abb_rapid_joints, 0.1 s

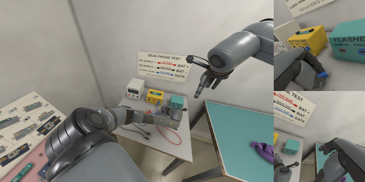R joints 101 35 -67 83 -110 88 -111, 558 89 424, 0 0 -100, 100 0 0, 96, tips 17 -13 122, 29 106 123, 6 107 125, -18 107 121. L joints 36 29 -59 70 3 -83 132, 650 235 19, 29 1 -96, -29 -95 -10, 10, tips 17 -33 123, 25 -59 125, 6 -60 125, -13 -40 66. Torso joints 735. Base. Head 46 41. Camera 108 61 698, 53 55 -65, 72 -69 0
T_ROB_R: MoveAbsJ [101.1,35.4,-67.4,83.5,-110.2,87.6,-111.2], vmax, fine, tool0;
T_ROB_R: g_MoveTo 96.0;
T_ROB_R: Set_thumb [16.8,-12.7,121.9];
T_ROB_R: Set_index [29.1,106.0,123.5];
T_ROB_R: Set_middle [5.6,107.0,124.6];
T_ROB_R: Set_ring [-18.0,106.8,121.1];
T_ROB_L: MoveAbsJ [35.8,28.7,-58.7,70.2,3.5,-82.8,132.4], vmax, fine, tool0;
T_ROB_L: g_MoveTo 9.5;
T_ROB_L: Set_thumb [16.8,-33.2,123.4];
T_ROB_L: Set_index [24.6,-58.8,124.9];
T_ROB_L: Set_middle [5.6,-59.7,124.9];
T_ROB_L: Set_ring [-13.1,-40.5,66.3];
Set_torso [734.7];
Set_base [0.0,0.0,0.0];
Set_head [46.1,40.6];

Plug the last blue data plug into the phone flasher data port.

T_ROB_R: MoveAbsJ [101.0,35.5,-67.4,83.5,-110.2,87.5,-111.3], vmax, fine, tool0;
T_ROB_L: MoveAbsJ [35.9,28.4,-58.8,70.0,3.6,-82.8,132.4], vmax, fine, tool0;
T_ROB_L: g_MoveTo 0.0;
T_ROB_L: Set_thumb [16.8,-37.2,123.4];
T_ROB_L: Set_index [23.6,-52.8,124.9];
T_ROB_L: Set_middle [5.6,-53.7,124.9];
T_ROB_L: Set_ring [-13.2,-40.5,66.4];
